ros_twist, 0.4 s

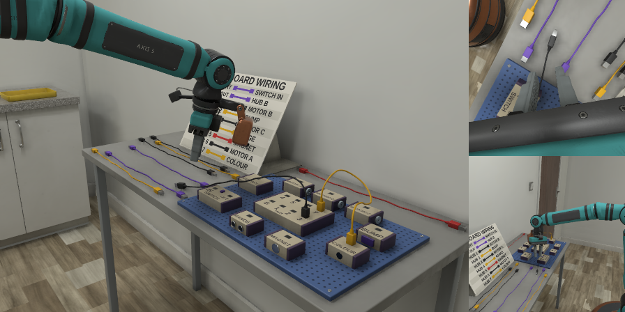R 630 -288 867, -1 23 -97, 96 28 5, 26. Camera -285 -760 1199, 88 35 -31, 37 -93 0

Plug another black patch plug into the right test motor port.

twist: {linear: {x: 0.019, y: 0.048, z: -0.117}, angular: {x: 0.17, y: 0.10, z: -0.35}}
gripper: {position: 0.026}
